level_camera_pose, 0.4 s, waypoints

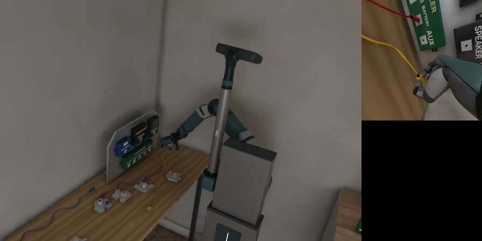R 26 1154 1998, 13 88 45, -96 0 27, 5, tips 19 32 107, 18 60 109, 7 44 66. Base. Camera 2020, 5 42 91, 99 -11 0
R507789749513588545404500527005t500500500i500500500m500500500 B500500500

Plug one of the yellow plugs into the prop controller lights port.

R506788750513588545404500527000t499511494i503486492m500500497
